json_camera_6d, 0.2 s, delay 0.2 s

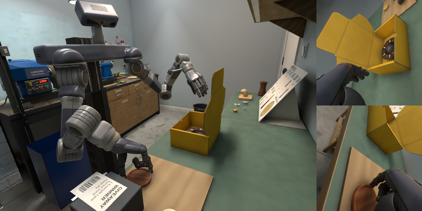R -62 220 504, 24 97 3, 84 -22 50, 51, tips 14 1 125, 14 90 125, 7 43 71, -10 40 62, -21 40 57. L 220 -66 893, 40 90 19, -5 -18 98, 96, tips 15 12 123, 21 -106 124, 4 -106 125, -13 -107 122, -28 -104 102. Base. Camera 388, -6 -95 -32
{"right": {"position": [-0.062, 0.220, 0.504], "rotation": [-0.490, 0.100, 0.866, 0.837, -0.223, 0.499], "gripper": 0.051, "thumb": [0.014, 0.001, 0.125], "index": [0.014, 0.090, 0.125], "middle": [0.007, 0.043, 0.071], "ring": [-0.010, 0.040, 0.062], "little": [-0.021, 0.040, 0.057]}, "left": {"position": [0.220, -0.066, 0.893], "rotation": [-0.915, 0.402, 0.025, -0.054, -0.184, 0.982], "gripper": 0.096, "thumb": [0.015, 0.012, 0.123], "index": [0.021, -0.106, 0.124], "middle": [0.004, -0.106, 0.125], "ring": [-0.013, -0.107, 0.122], "little": [-0.028, -0.104, 0.102]}, "base": [0.000, 0.000, 0.000]}

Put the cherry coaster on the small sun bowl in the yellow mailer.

{"right": {"position": [-0.060, 0.213, 0.505], "rotation": [-0.490, 0.100, 0.866, 0.838, -0.222, 0.499], "gripper": 0.036, "thumb": [0.015, 0.020, 0.124], "index": [0.016, 0.072, 0.125], "middle": [0.006, 0.044, 0.065], "ring": [-0.010, 0.041, 0.057], "little": [-0.021, 0.041, 0.052]}, "left": {"position": [0.220, -0.066, 0.893], "rotation": [-0.915, 0.402, 0.026, -0.054, -0.184, 0.981], "gripper": 0.096, "thumb": [0.015, 0.012, 0.123], "index": [0.021, -0.106, 0.124], "middle": [0.004, -0.106, 0.125], "ring": [-0.013, -0.107, 0.122], "little": [-0.028, -0.104, 0.102]}, "base": [0.000, 0.000, 0.000]}
